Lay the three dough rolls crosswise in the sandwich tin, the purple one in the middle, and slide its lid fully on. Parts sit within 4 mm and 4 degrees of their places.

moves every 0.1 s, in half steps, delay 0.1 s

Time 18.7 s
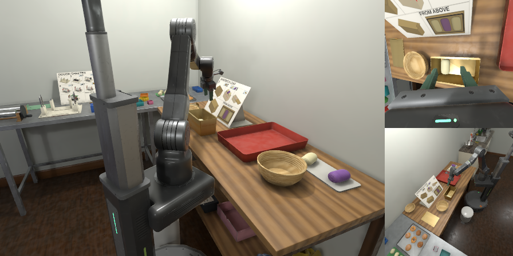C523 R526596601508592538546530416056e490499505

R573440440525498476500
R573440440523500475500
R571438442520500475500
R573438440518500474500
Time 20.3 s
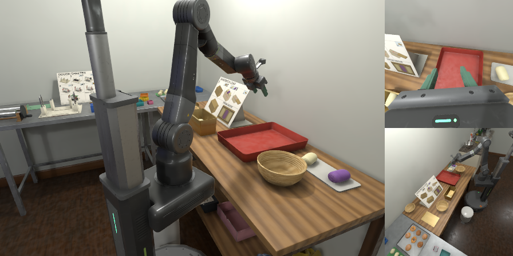C523 R591579544551574545562506421056e499486469

R563560433469502510500
R562558434466502513500
R559556434466502516500
R558556432469502519500
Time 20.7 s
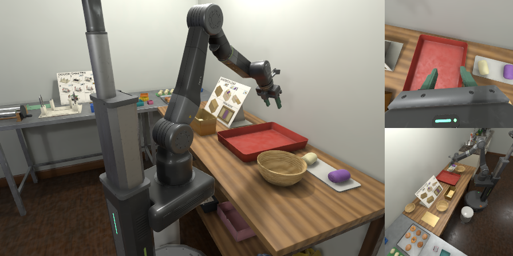C523 R605592530544586526561492421056e511490474

R556556433470500520500
R555554435471500522500
R557554435473500521500
R559556434476500521500
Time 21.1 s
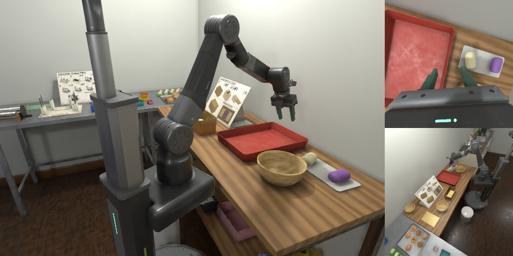C523 R618604515529595506563485424056e527498480

R561556432479500518500
R560554435483500514500
R553548442488500510500
R546540450491500508500
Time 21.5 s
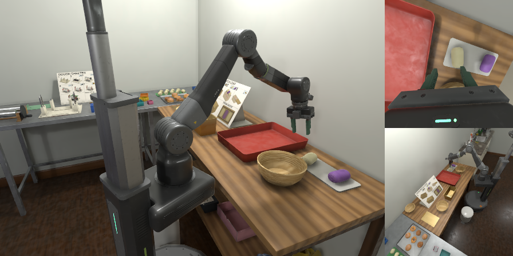C523 R631617501516598492565483426056e544510482

R536530462492500507500
R525522474495500504500
R514510485
R503502495
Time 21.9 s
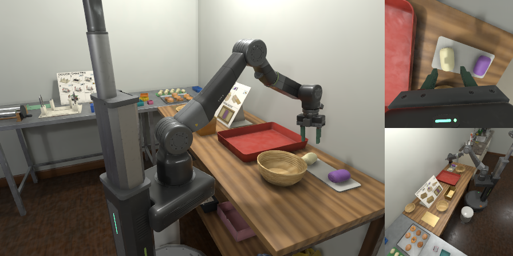C523 R639623493512599487566483427056e554519481

R497498500500500500500
hold
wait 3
R496498501
R494498502
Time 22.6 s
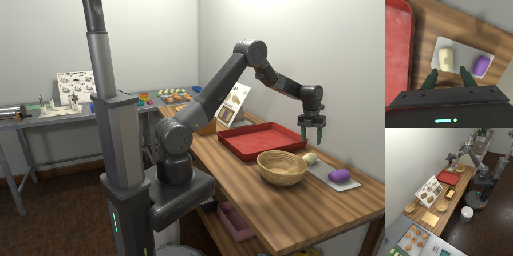C523 R639623493512599487566483427056e555519481

hold
hold
hold
R498524501500502500514
R497550503
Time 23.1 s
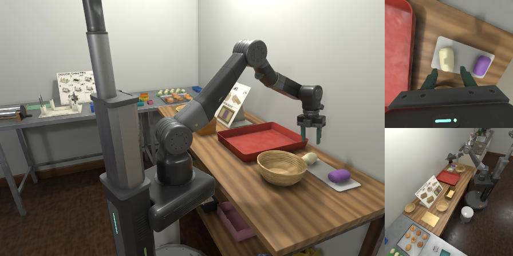C523 R639624494512599487566483427056e554519481

R498566501500504500500
R499568498
R499562496
R502550496
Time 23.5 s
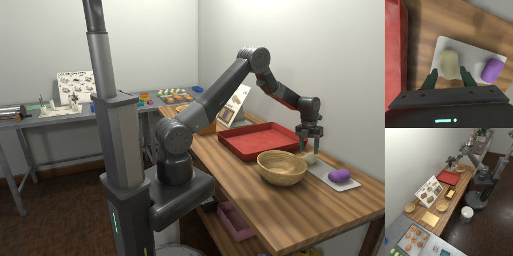C523 R639639494511599487565483426056e559526483

R502538496
R500528494
R499512496
hold
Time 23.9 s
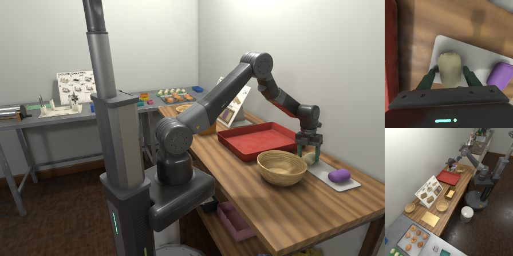C523 R640647493511599487565483426070e562531484

hold
R498498501500500500474
hold
hold
R497498500
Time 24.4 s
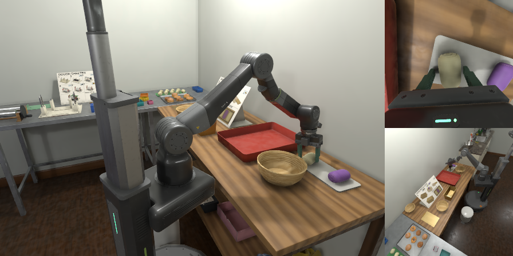C523 R640647493511599487565483426070e563531484

hold
hold
R497496500
R497476500
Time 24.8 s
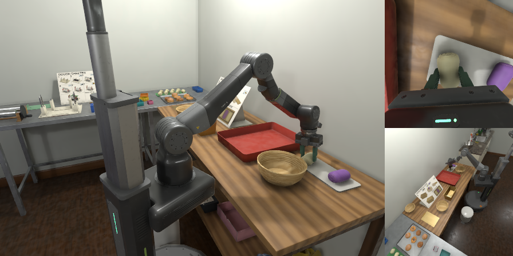C523 R640647493511599487565483426045e563531484

R497454500
R497436500
R497432500
R497442500
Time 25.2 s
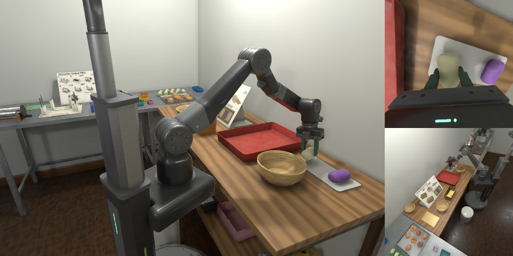C523 R640637493511599487565483426045e560527483

R498458501
R498478501
R497492500
hold
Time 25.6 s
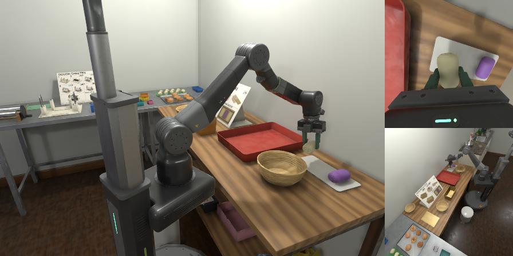C523 R640630493511599487565483426045e557522482

hold
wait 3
R482474516505502493500
R465448533511502485500
R451428544516502479500
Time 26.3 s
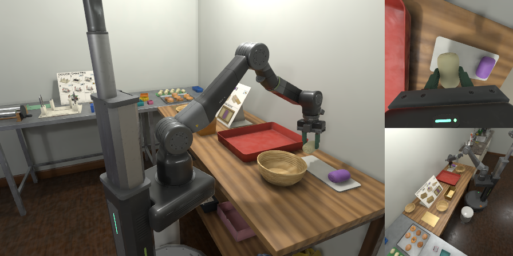C523 R639628494512599488564483425045e555520482

R447422548519502476500
R445418552522502476500
R445418552522502476500
R445418553525502476500
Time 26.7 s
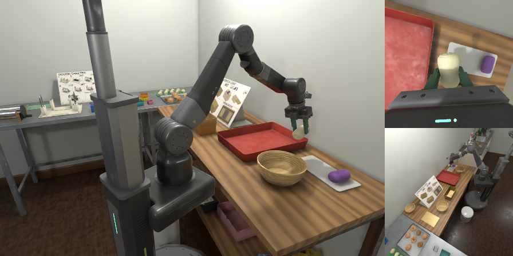C523 R628612504529596502560483422045e538504479

R445416553526502478500
R445414553526500478500
R445416553527500479500
R443416554530500482500
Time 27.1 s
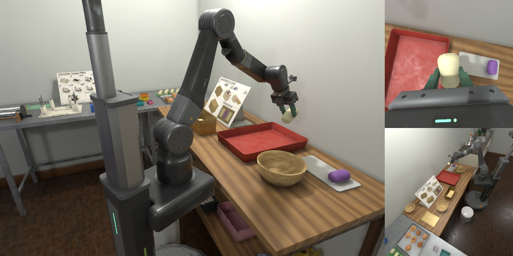C523 R616594516546587518556487418045e519492474

R443416554530500482500
R441418554529498485500
R436424555529498491500
R429440561527498495500
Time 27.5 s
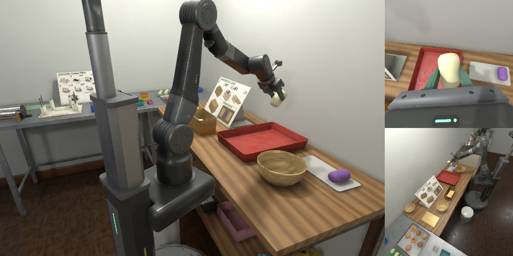C523 R604576528556575536555498417045e503486466

R421460565524498500500
R417486569519498510500
R414508569514498517500
R414528566508498519500
